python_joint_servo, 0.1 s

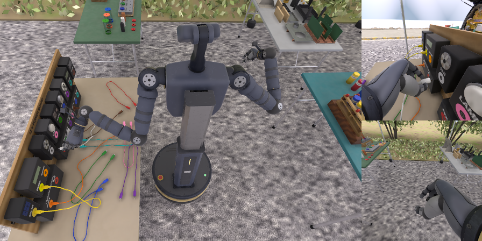R joints -19 51 46 128 74 -80 41, 407 -397 1117, 19 50 -85, 94 -34 0, 13, tips 15 27 124, 16 67 126, 6 43 74, -10 40 66, -22 39 60. L joints -36 10 81 111 -22 -96 118, -143 695 991, -22 62 -75, 97 12 -19, 3, tips 17 -34 124, 16 -59 125, 7 -45 65, -10 -43 57, -22 -41 52. Torso joints 783. Base. Camera -717 177 2057, 56 -9 -82, -8 -100 6
right.servo_j([-0.339, 0.886, 0.809, 2.239, 1.288, -1.394, 0.714])
right.gripper.move(0.013)
right.move_thumb(0.015, 0.027, 0.124)
right.move_index(0.016, 0.067, 0.126)
right.move_middle(0.006, 0.043, 0.074)
right.move_ring(-0.010, 0.040, 0.066)
right.move_little(-0.022, 0.039, 0.060)
left.servo_j([-0.627, 0.167, 1.418, 1.935, -0.388, -1.676, 2.059])
left.gripper.move(0.003)
left.move_thumb(0.017, -0.034, 0.124)
left.move_index(0.016, -0.059, 0.125)
left.move_middle(0.007, -0.045, 0.065)
left.move_ring(-0.010, -0.043, 0.057)
left.move_little(-0.022, -0.041, 0.052)
torso.move(0.783)
base.move(0.000, 0.000, 0.000)

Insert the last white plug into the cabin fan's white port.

right.move_index(0.016, 0.067, 0.125)
right.move_little(-0.021, 0.039, 0.060)
left.servo_j([-0.619, 0.210, 1.428, 1.851, -0.394, -1.642, 2.066])
left.gripper.move(0.000)
left.move_thumb(0.018, -0.045, 0.121)
left.move_index(0.018, -0.048, 0.122)
left.move_middle(0.007, -0.045, 0.064)
left.move_ring(-0.010, -0.043, 0.056)
left.move_little(-0.022, -0.041, 0.051)
